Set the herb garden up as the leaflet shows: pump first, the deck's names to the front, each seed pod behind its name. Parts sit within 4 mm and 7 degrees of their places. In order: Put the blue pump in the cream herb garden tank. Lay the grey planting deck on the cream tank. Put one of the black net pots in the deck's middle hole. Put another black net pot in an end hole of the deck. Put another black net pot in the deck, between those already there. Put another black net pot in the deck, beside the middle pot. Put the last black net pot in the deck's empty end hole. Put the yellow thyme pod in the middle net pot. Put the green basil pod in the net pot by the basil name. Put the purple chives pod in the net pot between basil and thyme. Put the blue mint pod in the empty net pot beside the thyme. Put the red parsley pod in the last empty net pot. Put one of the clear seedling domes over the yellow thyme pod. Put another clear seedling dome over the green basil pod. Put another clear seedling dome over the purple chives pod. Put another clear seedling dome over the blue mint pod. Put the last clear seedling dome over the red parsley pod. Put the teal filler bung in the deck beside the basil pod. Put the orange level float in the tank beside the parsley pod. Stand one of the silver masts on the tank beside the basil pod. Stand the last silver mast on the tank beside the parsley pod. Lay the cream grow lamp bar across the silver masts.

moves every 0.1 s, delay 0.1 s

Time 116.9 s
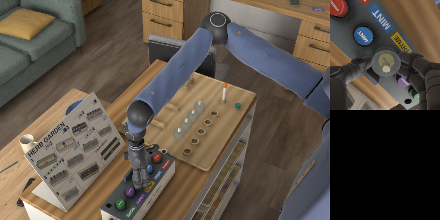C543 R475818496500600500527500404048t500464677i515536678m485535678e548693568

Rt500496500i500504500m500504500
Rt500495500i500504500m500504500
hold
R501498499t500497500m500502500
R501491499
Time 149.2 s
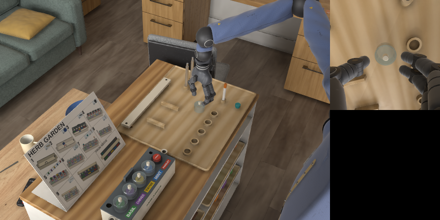C543 R544827627500600500565500424060t500458677i515541678m485541678e645701631

hold
R500499499
R500504499
R500511498
R500521498
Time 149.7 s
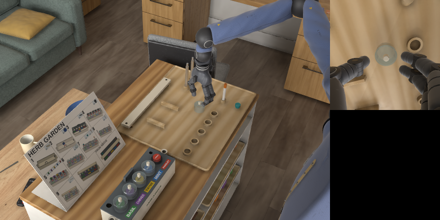C543 R544829627500600500565500424060t500458677i515541678m485541678e645702632

R500526499t500504500i500496500m500496500
R500522499t500505500i500495500m500495500
R501514498t500505500i500495500m500495500
R501505498t500505500i500495500m500495500
Rt500505500i500495500m500495500
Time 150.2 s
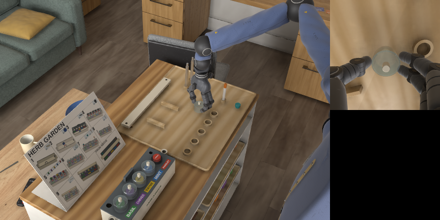C543 R543840627500600500565500424051t500463677i515536678m485536678e642708632

Rt500501500i500499500m500495500
Rt500503499i500498499m500498499
R500498498t500508498i500494499m500495499
R498493496t500513497i500491498m500492498
R496487492i500491498
R490482479t500513497i500490498m500490498
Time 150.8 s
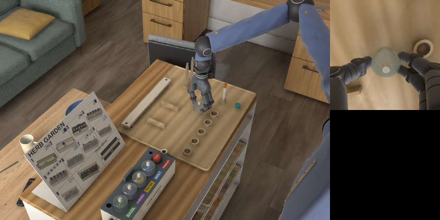C543 R543839627500600500565500424046t500465677i515534678m485534678e642708632

R484480466
R478480457t500512497
R475481453
R475483452e469492492
R476483452e467490490
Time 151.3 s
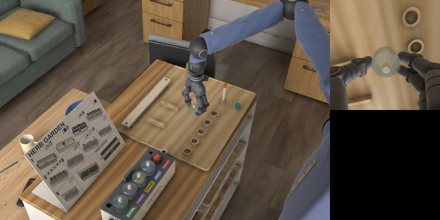C543 R534830609500600501565501424046t500466677i515534678m485534678e633704630

R476483452e467490489
R476483451e466492488
R476483452e466493487
R475483451e464492485
R475483452e463492483
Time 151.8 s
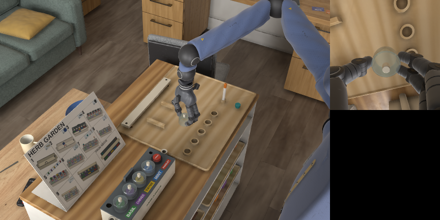C543 R522822584500600501565501424046t500466677i515534678m485534678e615697623

R475483452e465493483
R476483451e465492481
R476483451
R476483452
R475484452
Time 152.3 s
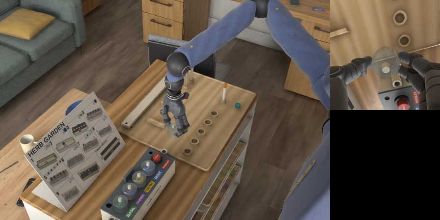C543 R509813558500600500565501424046t500466677i515534678m485534678e596692612

R475485451e464490473
R475487451e464477465
R477491453e466480465
R479497458e470494472
R486504472
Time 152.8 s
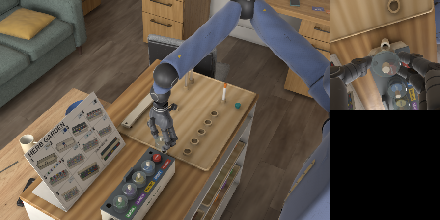C543 R496807533500600500565500424046t500466677i515534678m485534678e576683595

R493509485
R498506495
hold
hold
hold
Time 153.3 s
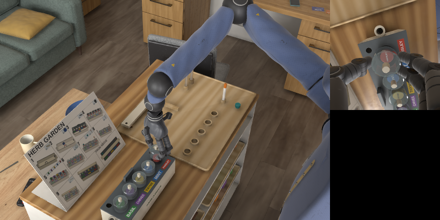C543 R492810525500600500565500424046t500466677i515534678m485534678e570685590

hold
hold
R501500499
hold
hold
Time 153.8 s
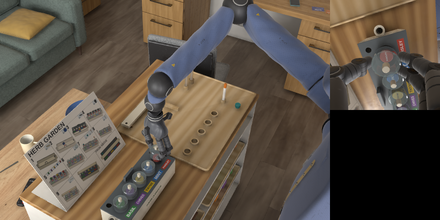C543 R492810525500600500565500424046t500466677i515534678m485534678e570685591

hold
R500505498
R500511498
R500514499
R500512499t500509498i500492499m500493499
R501509498t500503499i500497499m500497499
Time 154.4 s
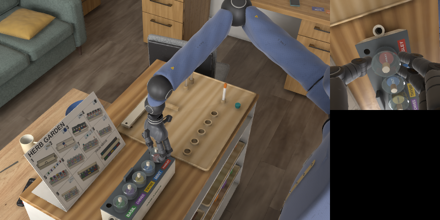C543 R492814525500600500565500424046t500466677i515534678m485534678e569688591

R501507498t500499500i500501500m500501500
R501504499t500498500i500502500m500502500
Rt500497500i500503500m500503500
Rt500496500i500504500m500504500
Rt500495500i500505500m500505500
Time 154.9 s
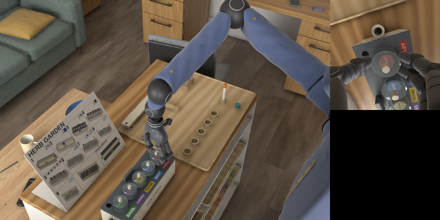C543 R492818525500600500565500424050t500463677i515536678m485536678e568691591

Ri500503500m500503500
R500498498
R500492498
R500484499t500504500i500496500m500496500e503490498
R501474499t500512500i500488500m500488500
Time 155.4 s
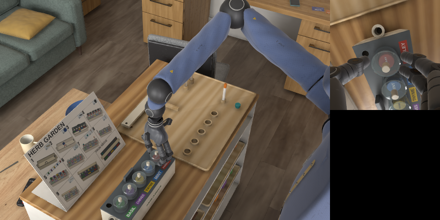C543 R492818525500600500565500424059t500458677i515540678m485540678e568690591

R504467501t500512500i500488500m500488500
R513473512500503500500t500503499i500497499m500497499
R525484524500505500500t500502500i500497500m500497500
R533496533500508499500t500504499i500497499m500497499e534500528
R537504536500509499500t500509498i500493499m500493499e537503529
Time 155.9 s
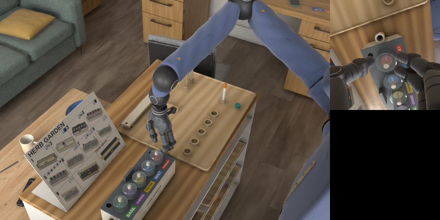C543 R497805531499600500562501422040t500468676i515530678m485530678e578683596

R537508536500510499500t500501500i500499500m500499500e538508530
R537509536500511500500t500503500i500497500m500497500e540512530
R538509537501512500500t500497502i500502501m500502501e542511529
R538510536501513499500t500498501e542513527
R537509536500513499500e543512524
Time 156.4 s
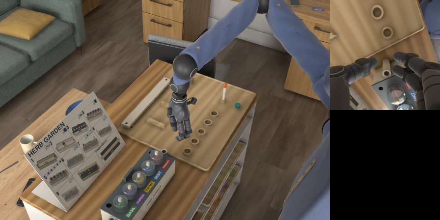C543 R517809551499600500546500411030t500473676i515526678m485526678e599686612

R538510537500514499500e547512524
R538509537500514500500e548514522
R538509537501514500500e548515520
R538509537501514499500e548515518
R537509536500514499500e547515515
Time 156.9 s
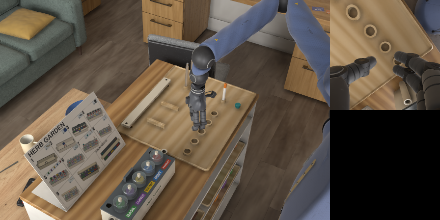C543 R536815572499600500522500402033t500471677i515527678m485527678e624692625

R538510536500515499500e550516514
R537510536501514500500e551517512
R537509537501514500500e549518509
R538509537501514499500e550519508
R538509537501514499500e551518506
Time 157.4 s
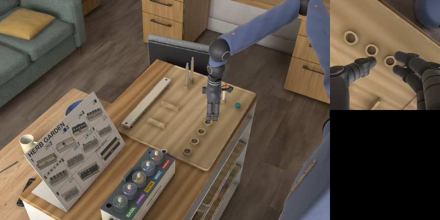C543 R556821593499600499496499400033t500471677i515527678m485527678e651700632

R538510537501513500500e551518503
R537509536501512500500e549519501
R537509536500511499500e545518499
R538510537500511499500e544518497
R537511536501510500500e544521496
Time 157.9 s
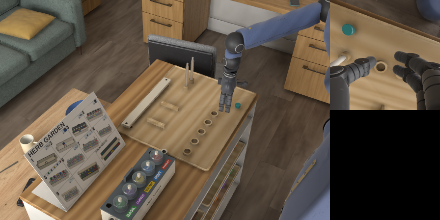C543 R576826613500600499473499404033t500471677i515527678m485527678e677710633

R534511533501509500500e537519495
R531512530501507499500
R522511521501504499500
R512508511501502500500
R504503503
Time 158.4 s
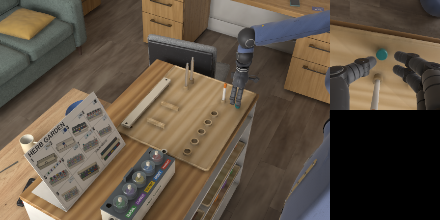C543 R592833631500600499459499409033t500471677i515527678m485527678e696719631

R501500500
hold
hold
R501505499
R501512500t500504500i500496500m500496500
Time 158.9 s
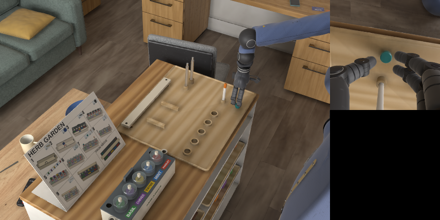C543 R593835632500600500459500409033t500471677i515527678m485527678e697719631

R500514499t500505500i500495500m500495500
R500512499t500505500i500495500m500495500
R500506498t500505500i500495500m500495500
Rt500505500i500495500m500495500
Rt500505500i500495500m500495500
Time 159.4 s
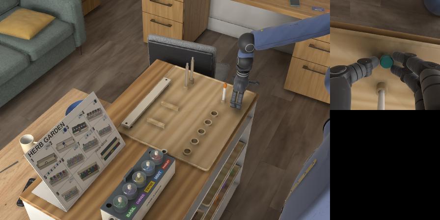C543 R593841632500600500459500409022t500477677i515522678m485522678e696721632

Rt500501500i500499500m500499500
R500498499t500504498i500497498m500497498
R499492498t500508496i500494497m500495497
R496485494t500510496i500492497m500493497
R487479484e488490502
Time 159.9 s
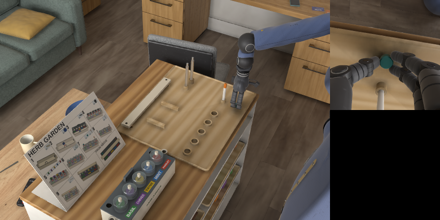C543 R593840632500600500459500409017t500479676i515520678m485519678e696721631

R477476473e477485504
R468477465e466481505
R465482461e461483505
R463485459e456483504
R463486458e455484503
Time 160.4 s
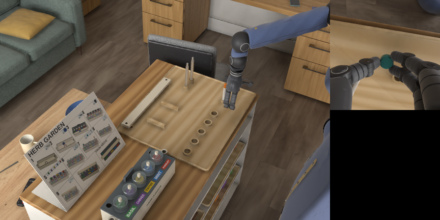C543 R582831620500600500459500409017t500480676i515520678m485519677e682713633

R463486458e454484501
R464486459e454485499
R464486458e453486497
R463485458e451487495
R463486459500500500500e451489494
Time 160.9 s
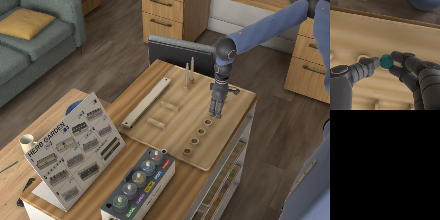C543 R561823596500600500459500409017t500480676i515520678m485519677e656703633

R463486459e450488491
R464487459e452488489
R463486458e452489487
R463486458e453491486
R463486458e453490483
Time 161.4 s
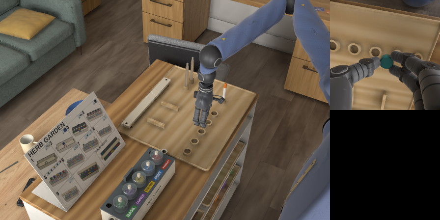C543 R544817577500600501459501409017t500480676i515520678m485519677e628695626

R464487459e455491482
R463486458e455492480
R463486458e455493478
R464487458e457492476
R463486458
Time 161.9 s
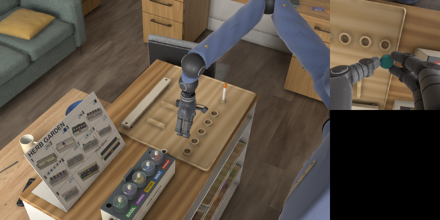C543 R522810552500600500459501409017t500480676i515520678m485519677e602689615

R464486459
R463486458e460485467
R463487458e462476461
R463486458e463481461
R464486459e465493466
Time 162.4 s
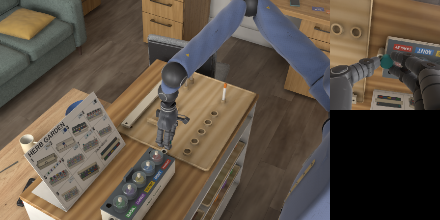C543 R502804530500600500459500409017t500480676i515520678m485519677e579680596

R463486459e466498467
R464488460e467499465
R463487458e467499462
R464486458e469499461
R464486458e471499460
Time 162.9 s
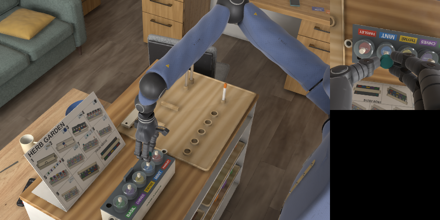C543 R483797508501600500459500409017t500480676i515520678m485519677e561677576

R463487458e471500457
R463488458e472501456
R464490458e473503455
R464498459e473509454
R465509460e472516453
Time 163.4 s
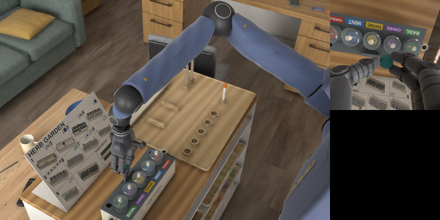C543 R465791488501600500459500409017t500480676i515520678m485519677e546676552

R470525466e474524461
R476537473
R485546483
R493545491
R498534496
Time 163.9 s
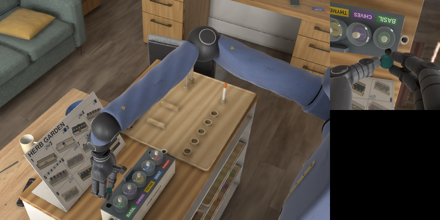C543 R449805470501600500459501409017t500480676i515520678m485519677e534688532

R501521499
R502510500
hold
hold
hold
